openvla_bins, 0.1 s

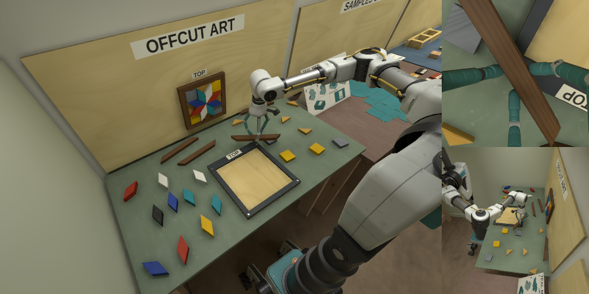R 170 -55 1012, 5 68 73, -86 40 -32, 33, tips 0 -22 199, 22 13 199, -19 9 199. Base. Camera 788, -5 -68 -73

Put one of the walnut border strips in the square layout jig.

131 133 123 130 138 139 26 128 128 128 128 128 128 128 128 128 128 128 128
